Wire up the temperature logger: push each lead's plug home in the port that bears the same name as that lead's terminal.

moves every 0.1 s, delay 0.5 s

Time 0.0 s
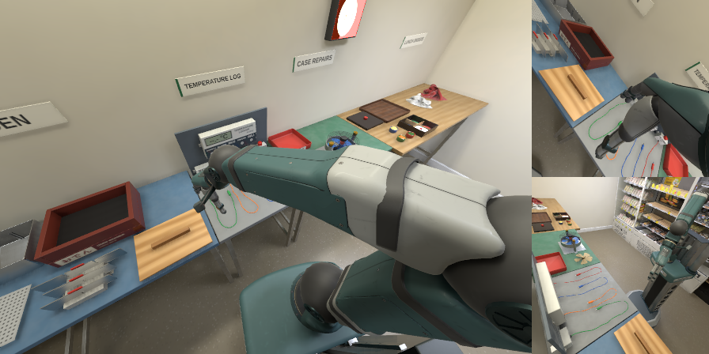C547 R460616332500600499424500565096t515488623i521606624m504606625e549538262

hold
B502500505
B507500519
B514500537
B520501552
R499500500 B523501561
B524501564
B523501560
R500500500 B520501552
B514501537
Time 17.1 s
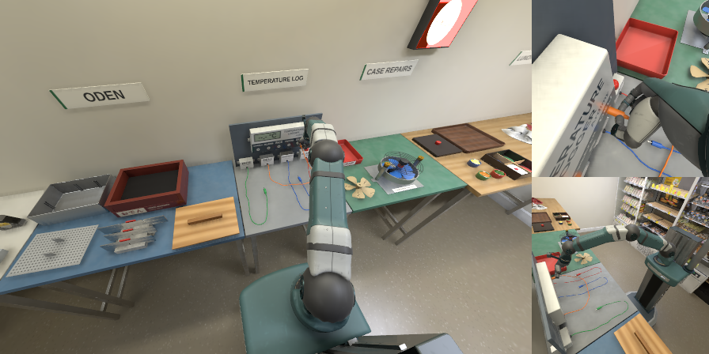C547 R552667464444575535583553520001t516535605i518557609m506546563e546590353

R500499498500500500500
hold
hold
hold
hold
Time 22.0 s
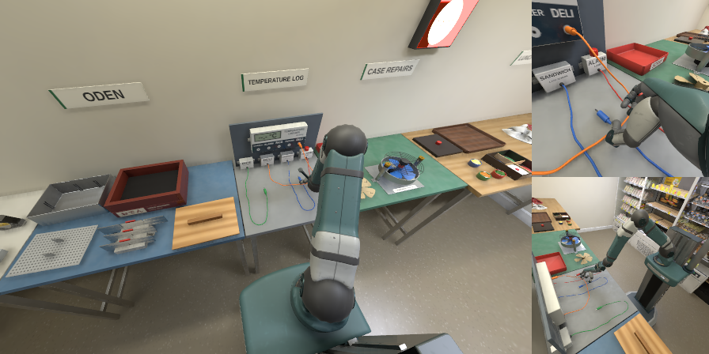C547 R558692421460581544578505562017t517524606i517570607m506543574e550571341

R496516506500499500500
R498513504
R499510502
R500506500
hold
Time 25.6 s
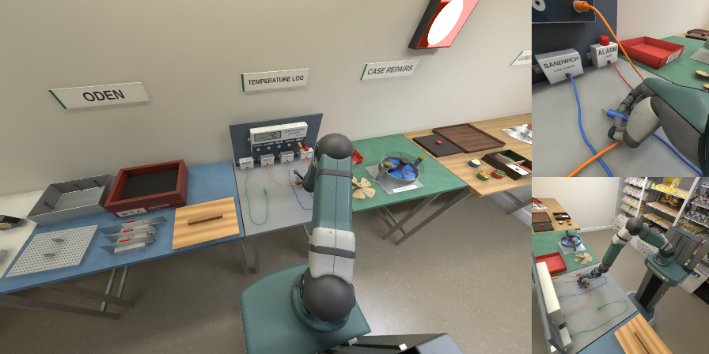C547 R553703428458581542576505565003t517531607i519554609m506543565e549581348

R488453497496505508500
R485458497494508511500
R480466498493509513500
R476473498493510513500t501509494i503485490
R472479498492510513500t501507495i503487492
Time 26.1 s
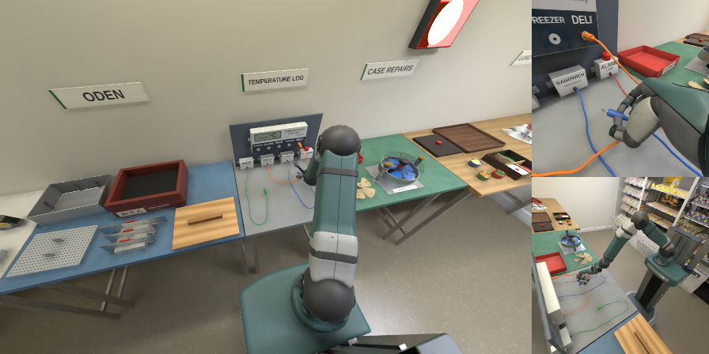C547 R551685428457580542576507565002t517533607i518555610m506545563e546566338

R470485498492510513500
R467490499492510512500
R466493499491510511500
R462496498490510511500
R458498499490510510500
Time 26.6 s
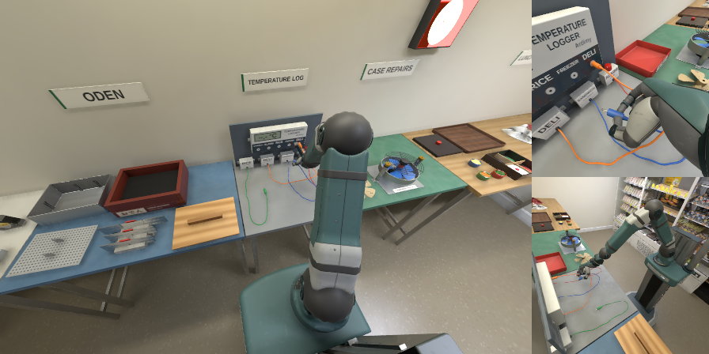C547 R541665426446574541581531550002t517533607i519555610m506545563e541555327

R454501502490509509500
R451504507491507507500
R454506514494503505500t501508495i503486491
R461509520497499502500
R471510523499497501500t501510494i503484490
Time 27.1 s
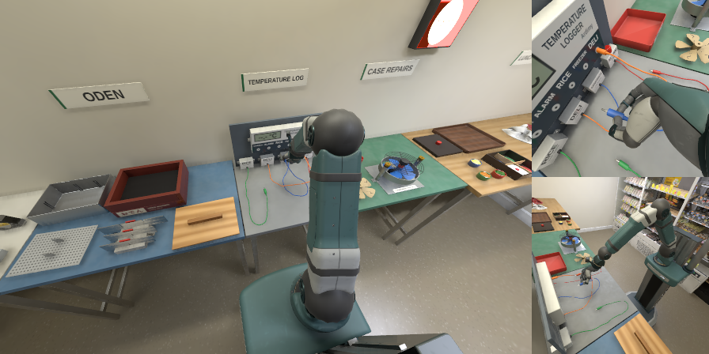C547 R522661425438568540579556527002t517533607i518555610m506545563e533554326

R481510524t501508495i503486491
R489508521t501507495i503487491
R494506515t501509494i503485490
R497504510501499500500t501508495i503486491
R499502505t501507495i503487491
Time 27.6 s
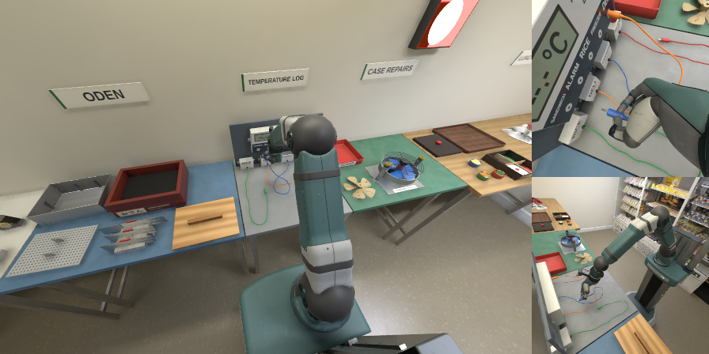C547 R499664432435567537575565514002t517533607i519555610m506545563e524563335

hold
hold
R500499500
hold
hold
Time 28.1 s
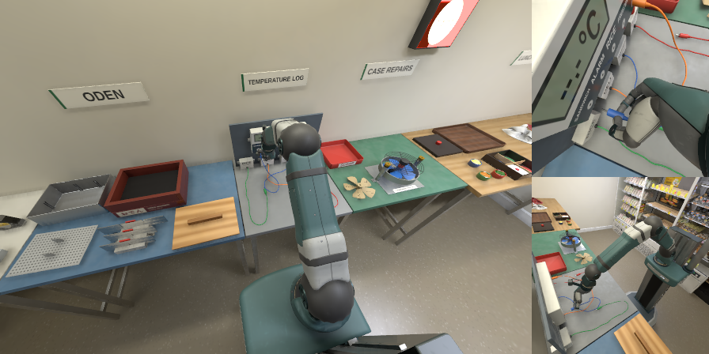C547 R495668441434566536574565516002t517533607i518555610m506545563e523570340

hold
hold
hold
R500500501
R499499506502501501500
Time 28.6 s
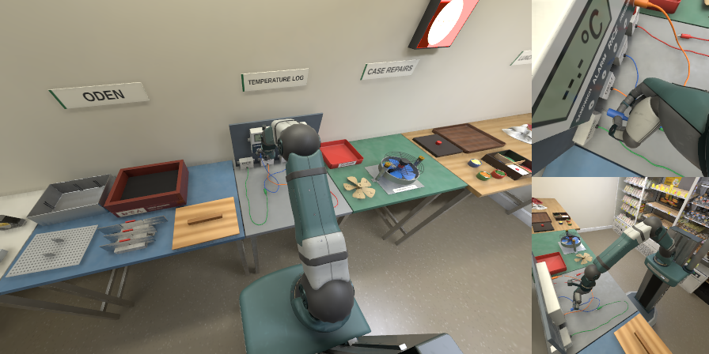C547 R495667441434566536574565516002t517533607i518555610m506545563e522570340

R499498510504501501500
R499498509
R499499507501500500500
R498500506
R498500506
R499500505
R499500505
R499500504t500508495i503486491
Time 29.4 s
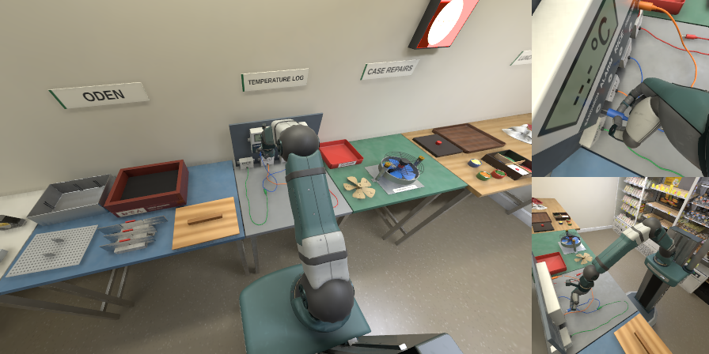C547 R494667445434564539574565518002t518533607i518555610m506545563e522572341

Rt501510494i504484490
Rt501512493i504483488
Rt502514491i505481486
Rt502516490i505480485
Rt502517489i505478483
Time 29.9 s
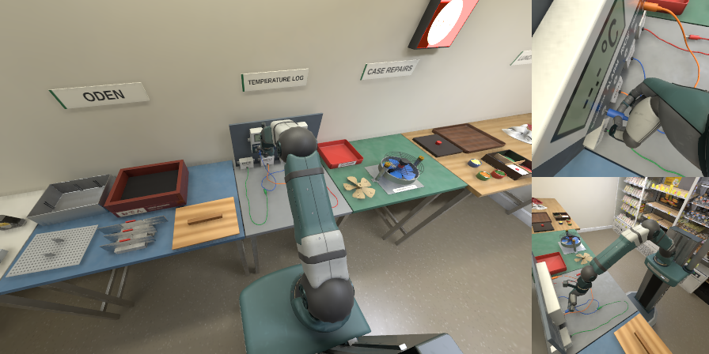C547 R493667448434564539574565518002t517533607i518555610m506545563e522574343

Rt503520486i506476480
R499500502t504523484i507474477
R499500503t504524483i507473476
R499499504
R498499505
R497499506
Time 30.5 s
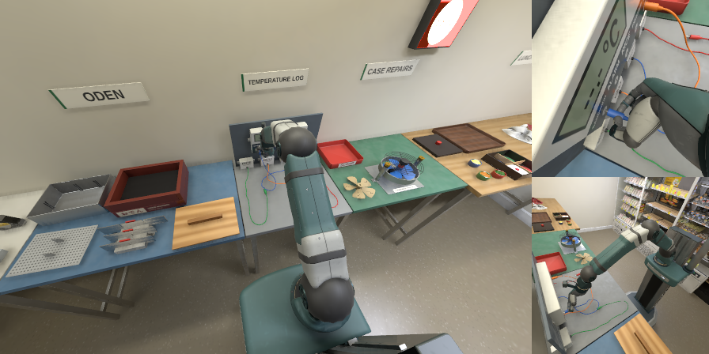C547 R493667448434564539574565518002t517533607i518555610m506545563e522574343

R497499506
R497499507
R497499508
R497499508
R497499510501500500500
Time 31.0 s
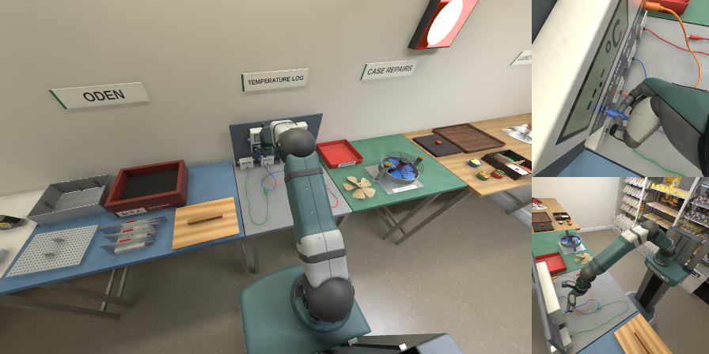C547 R493667449434564539574565518001t517534607i518555610m506545563e522575344

R497500510
hold
hold
hold
hold
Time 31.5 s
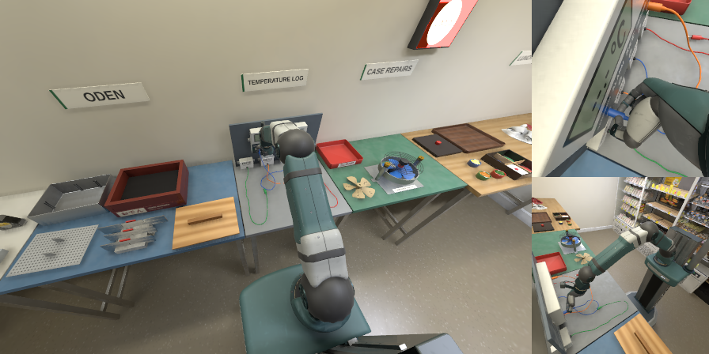C547 R492667451434564538574565518001t516534607i518556610m506545563e521576345

R498500505
R499500502
R500500499
R500500498
hold
R500499499t503520486i506475480m500500499
Rt502516489i505478484m500501498
Rt501512491i504481487
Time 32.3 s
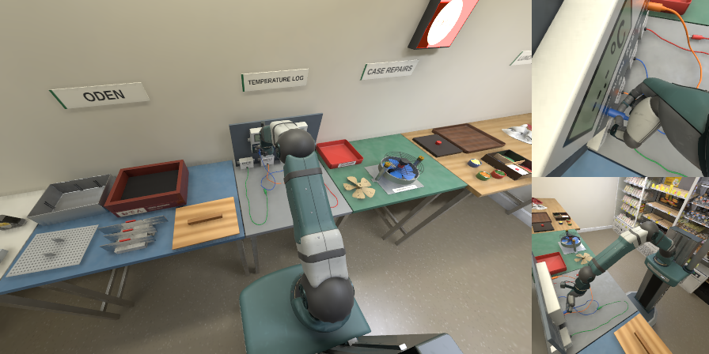C547 R493667450434564539573565518001t516534607i518556610m506545563e522575344

hold
Rt502515489i505479484m500500501
Rt502518488i505477482m500499501
Rt503520486i506475479
Rt502517491i505479485
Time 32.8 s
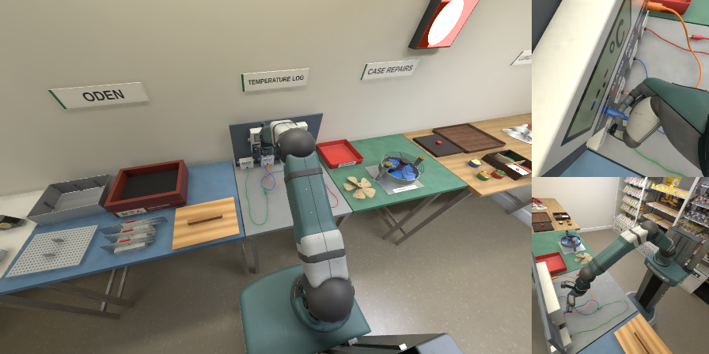C547 R493667449434564539574565518002t517534607i518555610m506546561e522575343

Rt501506497i502492496
Rt500499500i500501500m500501500
Rt500497500i500503500
Rt500495499i499505499
Rt499487500i498516497m500499505
Ri498514497m500499506
Rt500497500i499508498m500498508
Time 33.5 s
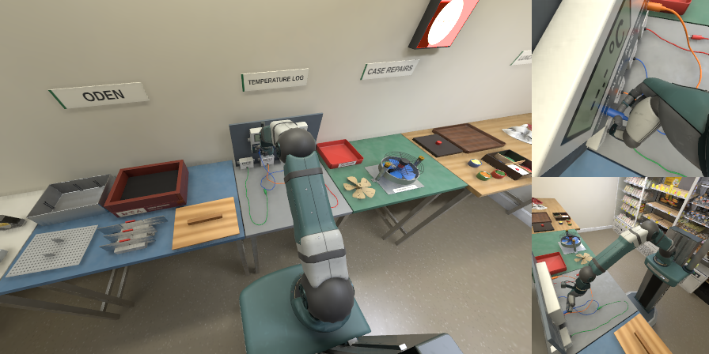C547 R493667449434564539573565518003t518533607i519556611m506545562e522575343

R501500499t500502499i500500499m500499507
R502498498
R503496497500501500500m500500504
R506493495t500501500
R508489494500501500500
